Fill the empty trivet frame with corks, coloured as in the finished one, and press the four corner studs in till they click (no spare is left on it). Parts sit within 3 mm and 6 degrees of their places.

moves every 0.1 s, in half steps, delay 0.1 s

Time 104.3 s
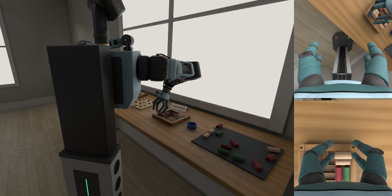C517 R520603512462587468436500577046t519469631i519531631m481531631r481469631e561527461 L470540498500600500598500480111t519566631i519434631m481434631r481566631e395499503

hold
R500508497
R500516497
R500522497
R498522496
R497516498
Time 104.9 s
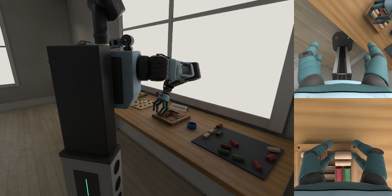C517 R520606512462587468436500577046t519469631i519531631m481531631r481469631e560528461 L470540498500600500598500480111t519566631i519434631m481434631r481566631e395499503

R497510498t500495500i500505500m500503500r500497500
R498504499m500504500r500496500
R500502497m500504500r500496500
Rm500503500r500497500
Rm500502500
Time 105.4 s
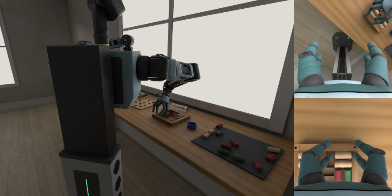C517 R520608511462587468436500577055t519464631i519535631m481534631r481466631e560529461 L470540498500600500598500480111t519566631i519434631m481434631r481566631e395499503

hold
hold
hold
hold
R498482499
R501464496500498500500
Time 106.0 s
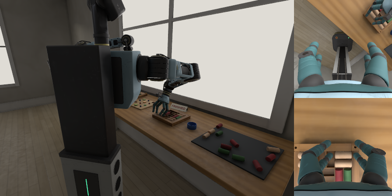C517 R520608511462587468436500577055t519464631i519535631m481535631r481465631e560529461 L470540498500600500598500480111t519566631i519434631m481434631r481566631e395499503

R514448485500490500500
R532442472500480500500
R554450456500468500500
R571462444500460500500
R580478435497454500500
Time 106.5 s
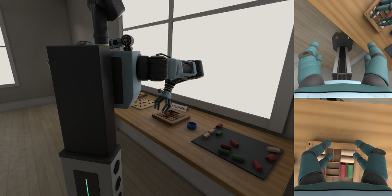C517 R527598506466587464427500568055t519464631i519535631m481535631r481465631e565523455 L470540498500600500598500480111t519566631i519434631m481434631r481566631e395499503

R584486433497452500500
R584492433498450499500
R583496435498450499500
R584498433498450499500
R584498433498450499500
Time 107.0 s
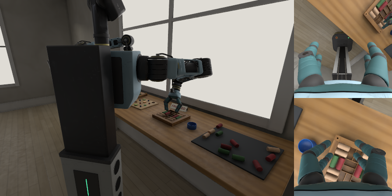C517 R543596494479587455409499542055t519464631i519535631m481535631r481465631e571522448 L470540498500600500598500480111t519566631i519434631m481434631r481566631e395499503

R584498433498450499500
R583498435498450499500
R583500435498452499500
R583500435498452499500
R586500435498450499500
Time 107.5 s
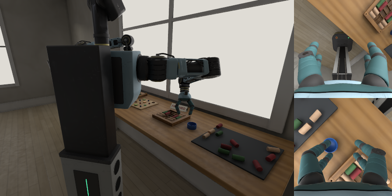C517 R562596480496587451400500506055t519464631i519535631m481535631r481465631e576520436 L470540498500600500598500480111t519566631i519434631m481434631r481566631e395499503

R584498436498450499500
R584498436498450499500
R584500436498452499500
R584506436498452499500
R582512437498452499500
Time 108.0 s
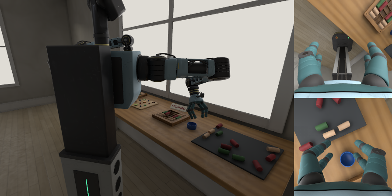C517 R581596466514587452404500471055t519464631i519536631m481535631r481465631e580520421 L470540498500600500598500480111t519566631i519434631m481434631r481566631e395500503

R574520443500456497500
R563528450500462497500
R545534464501472498500
R527534478500482500500
R511524489
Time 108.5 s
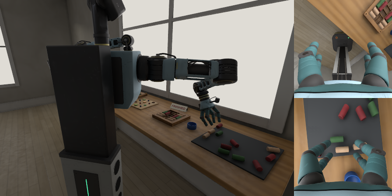C517 R597601455528587459418500443055t519464631i519536631m481535631r481465631e580521408 L470540498500600500598500480111t519566631i519434631m481434631r481566631e395500503

hold
hold
hold
hold
R498512496501498498500
R499524494t500505500i500495500m500495500r500505500
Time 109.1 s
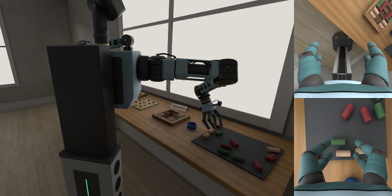C517 R598604454530587460420500440055t519464631i519536631m481535631r481465631e580521408 L470540498500600500598500480111t519566631i519434631m481434631r481566631e395500503

R499530494t500503500
R500526497t500504500r500504500
R498520499t500503499i500495499m500495499r500505499
R498512499t500501500i500499500m500499500r500501500
Rt500501500
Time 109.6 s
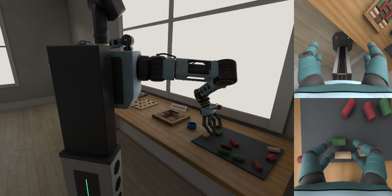C517 R599609453530587460420500440046t519469631i519531631m481531631r481469631e580522409 L470540498500600500598500480111t519566631i519434631m481434631r481566631e395500503

R497502498
hold
hold
R498498499
hold
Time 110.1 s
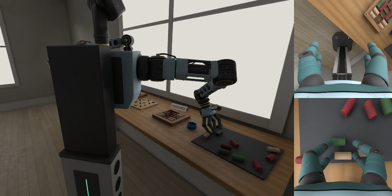C517 R599610453530587460420500440045t519469631i519530631m481532631r481468631e580522410 L470540498500600500598500480111t519566631i519434631m481434631r481566631e395500503

Rm500499501
Rr500502500
R498494499
R498480499m500498500
R496464502500498500500
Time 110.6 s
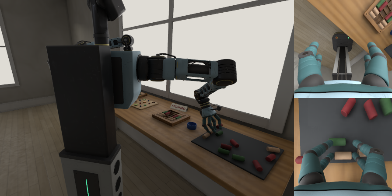C517 R599610453530587460420500440045t519469631i519530631m481532632r481469631e580522410 L470540498500600500598500480111t519566631i519434631m481434631r481566631e395500503

R489446514500492500500
R480436530500482500500
R467442550500470500500
R459454567500462500500m500497499
R453470577498456499500
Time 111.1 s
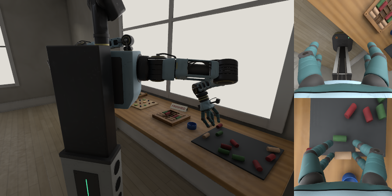C517 R596600458534587464426500432045t519469631i519530631m481532632r481469631e580521408 L470540498500600500598500480111t519566631i519434631m481434631r481566631e395500503

R451480581498454499500e501490561 Le503500500
R448490581500452500500r500502500
R451492581500452500500m500498499
R449496579500452500500
R449498579500454500500r500503500
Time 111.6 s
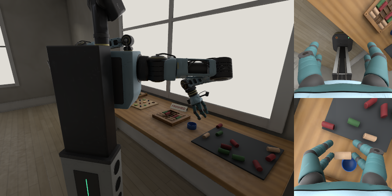C517 R586596476544586476453500412045t519469631i519530631m481531631r481468631e580519420 L470540498500600500598500480111t519566631i519434631m481434631r481566631e395499503

R449500579502454501500
R451500581502454501500
R449498582502452501500
R448498581500452500500
R446498580500452500500m500498500e479494560
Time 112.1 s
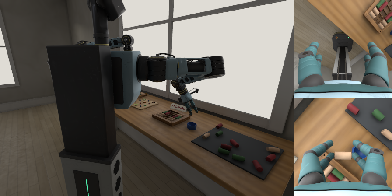C517 R576596494550587493487500401045t519469631i519530631m481531631r481469631e577519433 L470540498500600500598500480111t519566631i519434631m481434631r481566631e395499503

R448498581502454501500e477492556
R448496581502452501500e477490550
R449498579502452501500m500497500r500503499
R449498579503452500500
R446502580503454500500
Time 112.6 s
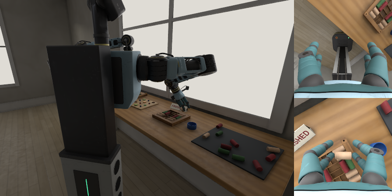C517 R564596514548587512526499403045t519469631i519530631m481531631r481469631e571518447 L470540498500600500598500480111t519566631i519434631m481434631r481566631e395499503

R446504580502454501500m500497500
R447510578500454500500
R454516570500458500500
R459522560503464500500
R470528542503474500500
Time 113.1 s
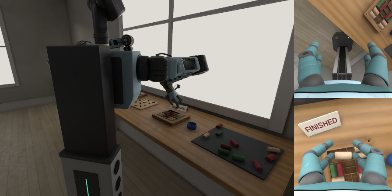C517 R554598530543587526553499415045t519469631i519530631m481531631r481469631e566519455 L470540498500600500598500480111t519566631i519434631m481434631r481566631e395499503

R481530525502482501500
R491522511
hold
Rm500496500
hold
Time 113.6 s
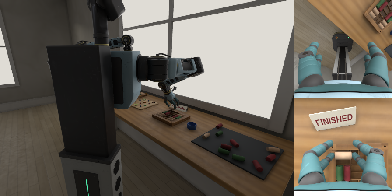C517 R550603537538587531564499423045t519469631i519530631m481531631r481469631e563521459 L470540498500600500598500480111t519566631i519434631m481434631r481566631e395499503

Rr500503500
R498500499
R500508500501500498500r500503500
R502514501
R503520500
R501520498
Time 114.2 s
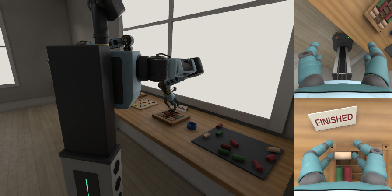C517 R551605537539587532564500423045t519469631i519530631m481531631r481469631e562522459 L470540498500600500598500480111t519566631i519434631m481434631r481566631e395499503

R500516497
R497508498t500494500i500506500m500503499r500498500
Rm500504499r500497500
Rm500504499r500496500
R498500499i500502500m500503500
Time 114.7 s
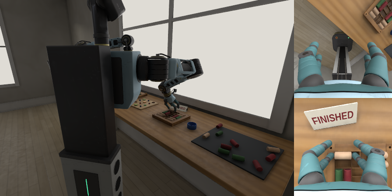C517 R551608537539586532564500423053t519465631i519534631m481533631r481468631e562524460 L470540498500600500598500480111t519566631i519434631m481434631r481566631e395499503

Rm500502500
Rr500498500
Rr500499500
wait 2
R498482499
R499466494
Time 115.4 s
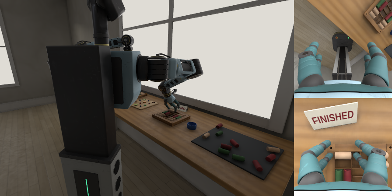C517 R551608537539586532564500423056t519464631i519536631m481535631r481464631e562524460 L470540498500600500598500480111t519566631i519434631m481434631r481566631e395499503

R505450481500508500500
R512444461500518500500e521468479
R522450439500530500500
R531462420500538500500
R536476407500544500500
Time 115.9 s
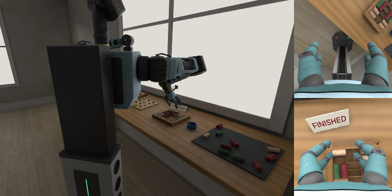C517 R553599532541586529558500418056t519464631i519536631m481535631r481464631e565519456 L470540498500600500598500480111t519566631i519434631m481434631r481566631e395500503

R539486404498546499500
R537492402498546499500
R537496402498546499500
R536498401498548499500
R537500402497548500500
